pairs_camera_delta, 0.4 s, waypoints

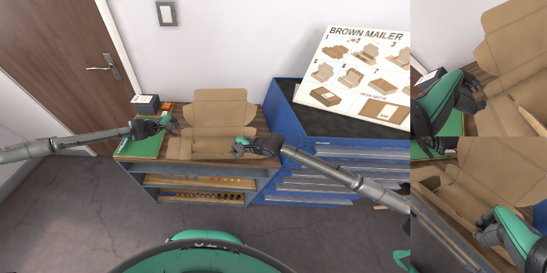R 135 84 626, -20 69 70, -21 -73 65, 0, tips 16 39 123, 21 52 126, 4 51 124, -12 48 121, -28 50 109. L -141 -29 666, 33 45 83, -6 89 -46, 27, tips 15 -26 125, 21 -68 126, 4 -68 125, -13 -69 121, -27 -70 109. Base. Head 3 45. Camera 1349, 0 -65 -76

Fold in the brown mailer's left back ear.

R: position x=+0 y=+7 z=+5 rotation rx=-0.7 ry=+0.2 rz=-0.2 thumb thumb_x=+1 thumb_y=+31 thumb_z=-16 index index_x=-3 index_y=-25 index_z=-13 middle middle_x=+0 middle_y=-4 middle_z=-2 ring ring_x=+1 ring_y=-4 ring_z=-2 little little_x=+0 little_y=+1 little_z=+0 | L: position x=-3 y=+1 z=+49 rotation rx=+6.6 ry=+0.7 rz=-1.9 grip=+1 thumb thumb_x=+1 thumb_y=+0 thumb_z=+0 middle middle_x=+0 middle_y=+1 middle_z=+0 little little_x=+0 little_y=+0 little_z=+0 | base forward=+0 left=+0 turn_left=+0.0
